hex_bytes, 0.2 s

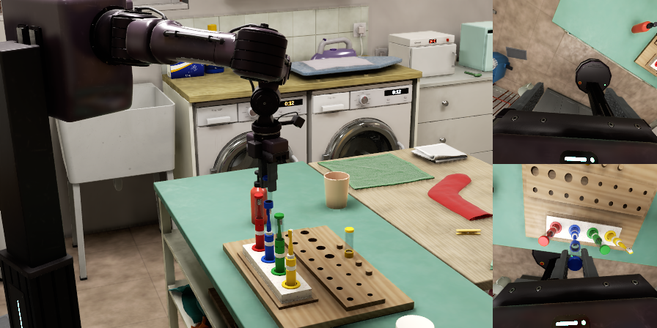R 34 559 1490, 1 100 -1, 55 -1 -84, 22. L -384 274 1967, 0 100 0, 69 0 -72, 110. Base. Camera 809, -1 32 95, 100 3 0

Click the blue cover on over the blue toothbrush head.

7FF7FF8D9800800800FFF800800800800800800000800800800
